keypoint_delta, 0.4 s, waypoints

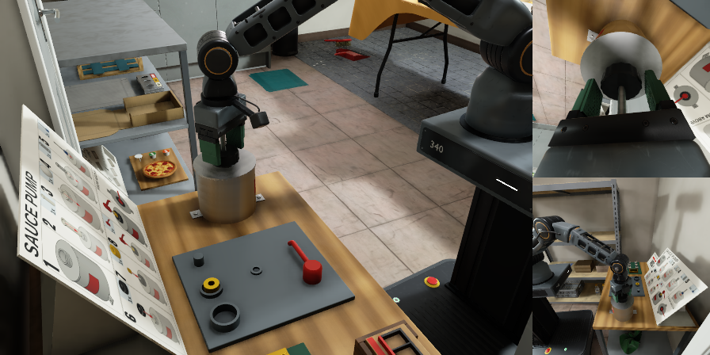R -91 438 798, -1 100 0, -53 0 -85, 67. Camera 577, -1 54 84, 100 2 0

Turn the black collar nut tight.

R500499499425500509574501493
